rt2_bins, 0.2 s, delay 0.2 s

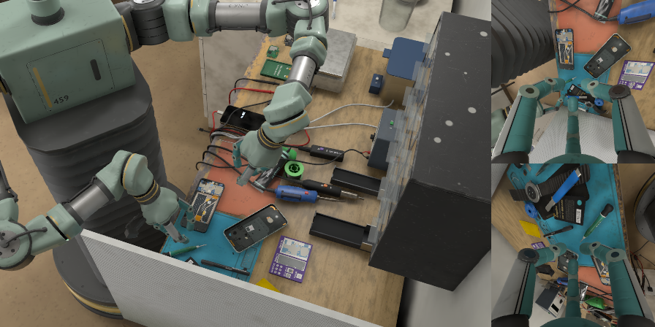R 419 94 104, 37 30 -88, -92 25 -30, 25, tips 0 -21 147, 17 10 146, -17 10 146. L 413 269 244, -23 -25 -94, 28 91 -32, 30, tips 0 23 147, 20 -11 147, -19 -11 147. Base. Camera 1015 -79 1259, -50 29 -82, 48 87 1

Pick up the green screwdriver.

0 127 130 111 108 151 127 210 128 128 128 128 128 128 128 128 128 128 128 128 128 128 128 202 128 128 128 128 128 128 128 128 128 128 128 128
